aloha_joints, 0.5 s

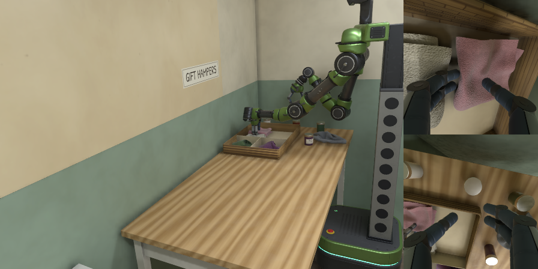R joints 15 7 138 22 -105 162, 462 -281 978, 5 1 -100, -96 -28 -5, 42, tips 0 -30 145, 12 29 147, -12 29 147. L joints -12 40 47 66 -77 92, 681 -71 823, 1 -44 -90, 0 -90 44, 39, tips 0 27 145, 12 -26 146, -12 -31 146. Torso joints 568. Base. Camera -62 2010 1500, 48 -83 -29, -87 -48 -8
[-0.214, 0.701, 0.823, 1.151, -1.350, 1.612, 0.31, 0.000, 0.027, 0.145, 0.012, -0.026, 0.146, -0.012, -0.031, 0.146, 0.268, 0.116, 2.406, 0.376, -1.829, 2.820, 0.34, 0.000, -0.030, 0.145, 0.012, 0.029, 0.147, -0.012, 0.029, 0.147, 0.568, 0.000, 0.000, 0.000]

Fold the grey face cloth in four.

[-0.238, 0.706, 0.898, 1.079, -1.369, 1.709, 0.29, 0.000, 0.027, 0.145, 0.012, -0.027, 0.147, -0.012, -0.026, 0.146, 0.268, 0.116, 2.406, 0.376, -1.829, 2.820, 0.33, 0.000, -0.030, 0.145, 0.012, 0.028, 0.146, -0.012, 0.029, 0.146, 0.568, 0.000, 0.000, 0.000]
